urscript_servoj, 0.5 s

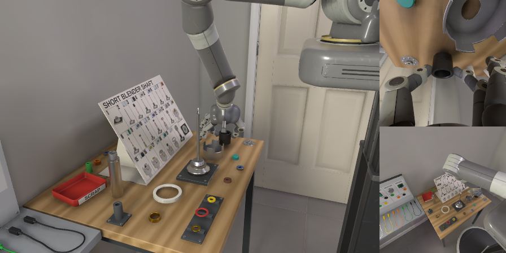R joints -29 78 -37 125 -18 -20 36, 424 -218 835, 10 -49 -87, 99 17 2, 44, tips 0 -35 176, 30 100 174, 0 32 177, -30 101 174. Torso joints 949. Base. Camera 155 885 1326, 33 -87 -38, -94 -35 -1
servoj([-0.5040, 1.3633, -0.6519, 2.1767, -0.3165, -0.3419, 0.6326])
rq_move(182)
set_thumb([0.000, -0.035, 0.176])
set_index([0.030, 0.100, 0.174])
set_middle([0.000, 0.032, 0.177])
set_ring([-0.030, 0.101, 0.174])
set_torso([0.949])
set_base([0.000, 0.000, 0.0000])

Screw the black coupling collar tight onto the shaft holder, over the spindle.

servoj([-0.6788, 1.1009, -0.7148, 2.3616, -0.3888, -0.2643, 0.5455])
rq_move(207)
set_thumb([0.000, -0.029, 0.175])
set_index([0.030, 0.095, 0.176])
set_middle([0.000, 0.022, 0.175])
set_ring([-0.030, 0.094, 0.176])
set_base([0.000, 0.000, 0.0001])
